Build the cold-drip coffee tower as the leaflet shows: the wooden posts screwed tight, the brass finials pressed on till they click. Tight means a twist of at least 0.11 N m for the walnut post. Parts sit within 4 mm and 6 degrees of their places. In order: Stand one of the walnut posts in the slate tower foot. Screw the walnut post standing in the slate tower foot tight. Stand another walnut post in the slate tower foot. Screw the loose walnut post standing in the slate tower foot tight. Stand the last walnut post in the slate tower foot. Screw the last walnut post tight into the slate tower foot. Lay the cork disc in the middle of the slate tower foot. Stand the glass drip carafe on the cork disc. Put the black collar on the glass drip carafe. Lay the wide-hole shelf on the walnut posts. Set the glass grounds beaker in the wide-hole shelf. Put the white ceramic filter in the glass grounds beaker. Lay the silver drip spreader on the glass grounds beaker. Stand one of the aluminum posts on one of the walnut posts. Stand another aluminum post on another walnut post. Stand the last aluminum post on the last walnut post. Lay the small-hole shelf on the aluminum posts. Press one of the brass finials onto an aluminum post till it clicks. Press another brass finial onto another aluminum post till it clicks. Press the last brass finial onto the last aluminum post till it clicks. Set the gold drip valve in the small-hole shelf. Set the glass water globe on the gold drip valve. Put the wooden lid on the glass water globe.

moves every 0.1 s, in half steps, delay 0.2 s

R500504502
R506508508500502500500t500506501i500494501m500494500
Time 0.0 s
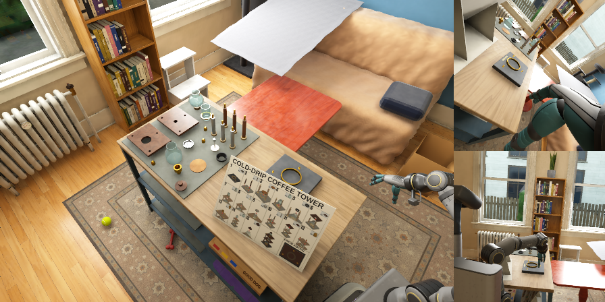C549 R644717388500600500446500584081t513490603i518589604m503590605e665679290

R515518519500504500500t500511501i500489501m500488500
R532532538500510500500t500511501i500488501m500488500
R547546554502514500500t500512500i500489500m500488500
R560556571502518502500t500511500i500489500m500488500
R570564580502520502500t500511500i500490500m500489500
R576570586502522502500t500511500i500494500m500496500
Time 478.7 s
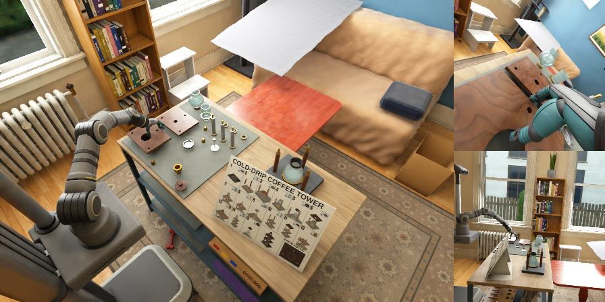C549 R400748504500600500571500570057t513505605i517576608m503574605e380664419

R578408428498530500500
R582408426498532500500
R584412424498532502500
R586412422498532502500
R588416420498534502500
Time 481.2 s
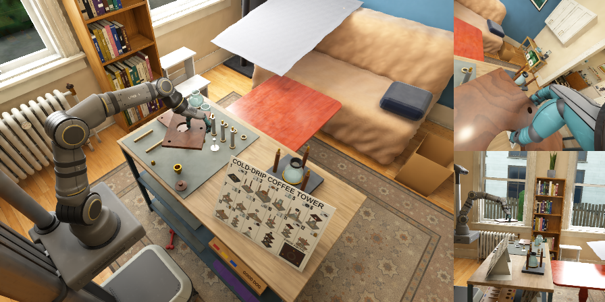C549 R469679436500600500599500488057t513505605i518575607m503574605e393625382

R504500504500500502500
hold
B500499500
B500495502
B499489504
B498482506
B498475508
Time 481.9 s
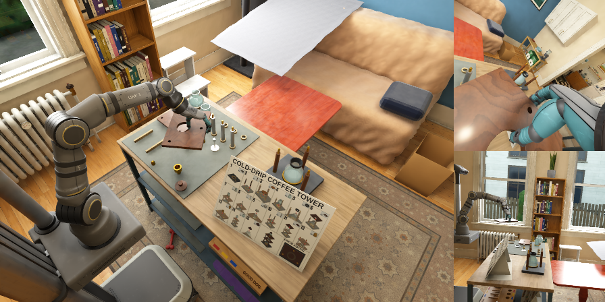C549 R469679436500600500599500488057t513505605i518575607m504574605e394625381

B498469510
R508500502 B498463512
B497458514
B496452516
B496447517
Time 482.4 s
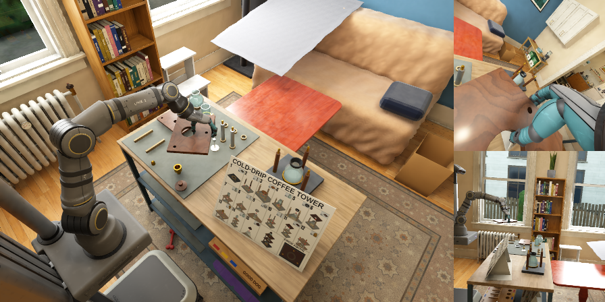C549 R476679428500600500600500491057t513505605i518575607m504574605e404625370

B496442519
B496438521
B496434522
B496431523
B496427524
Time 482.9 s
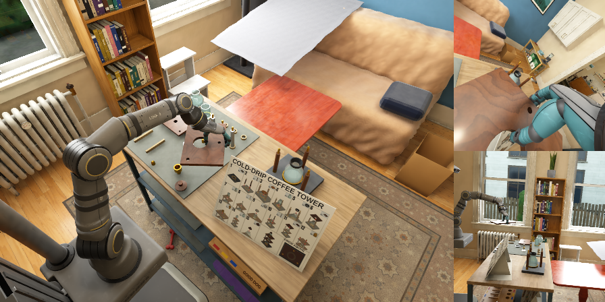C549 R490679414500600500600500498057t513505605i518575607m504574605e422625350

B495425525
B495423525
B495421526
B495420526
B495420526
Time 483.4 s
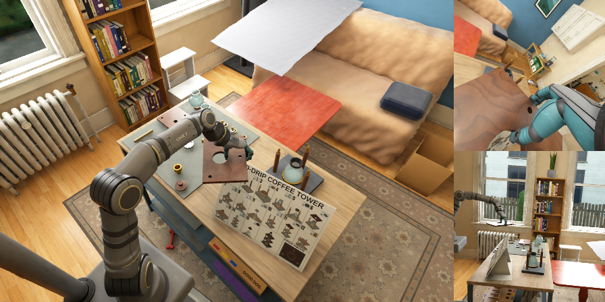C549 R509679396500600500600500506057t513505605i518575607m504574605e448625327

B495420526
B496420527
B496422526
B496424525
B497425526
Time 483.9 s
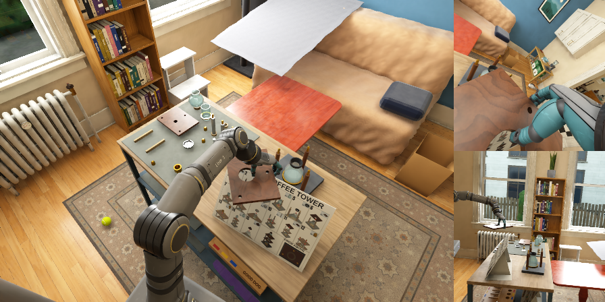C549 R532679380500600500599500515057t513505605i518575607m504574605e477625305

B498427525
B497431523
R504500496 B496435521
B495440520
B495444518
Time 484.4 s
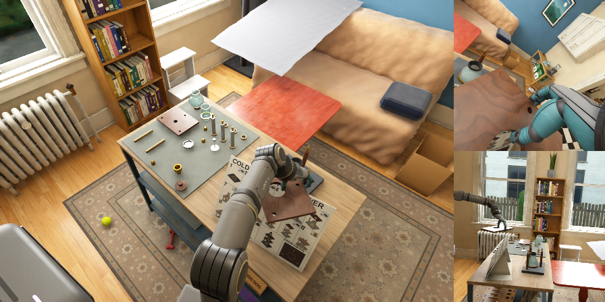C549 R554678367500600500597500524057t513505605i518575607m504574605e505624286

R504502502 B495449516
B496454515
B497460513
B498465512
B498471510
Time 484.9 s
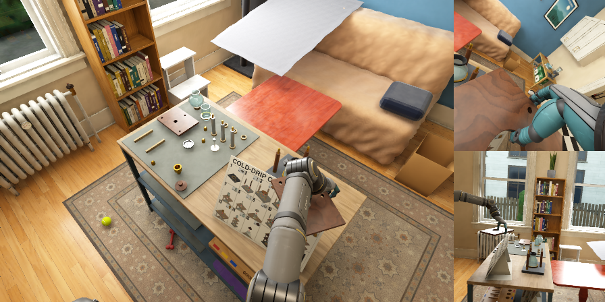C549 R570678358500600500596500530057t513505605i518575607m504574605e525624275

B498477508
B498484505
Rt501524497i499492501 B499490503
B500495502
B500496506
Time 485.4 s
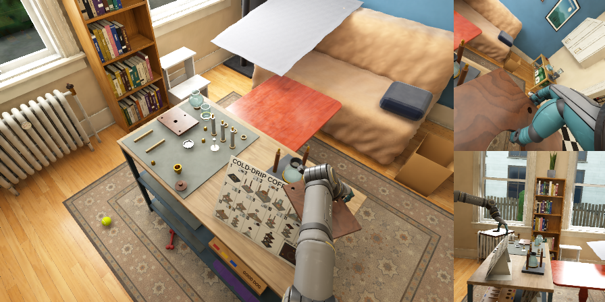C549 R577678354500600500595500532057t513505605i518575607m503574605e534624270

B500492513
B500486522
B501480531
B501475540
B502470549
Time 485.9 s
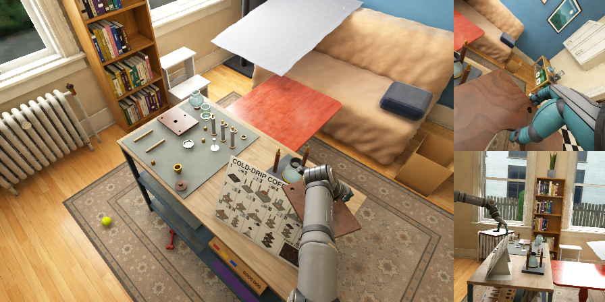C549 R576678355500600500593500536057t513505605i517576608m503574605e537624269

B502465557
B503460563
B503456569
B504453575
B505449580
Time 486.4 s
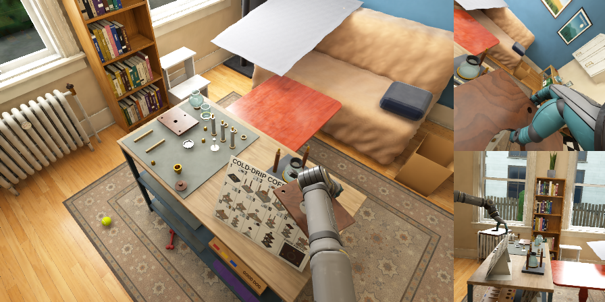C549 R569678358500600500585500553057t513505605i517576608m503574605e547624265

B506447583
B505446586
Rt499524497 B505445589
B505444590
B505445590
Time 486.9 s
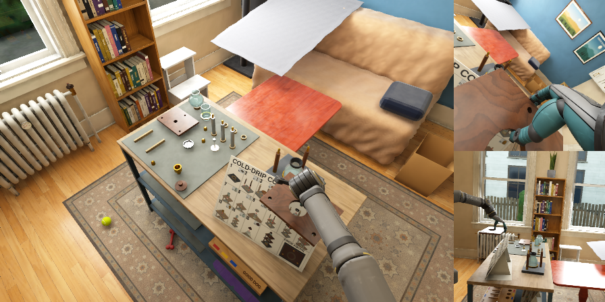C549 R557678359500600500566500575057t513505605i517576608m503574605e563623263

B505445589
B504446588
B504447585
B504450581
B504453576
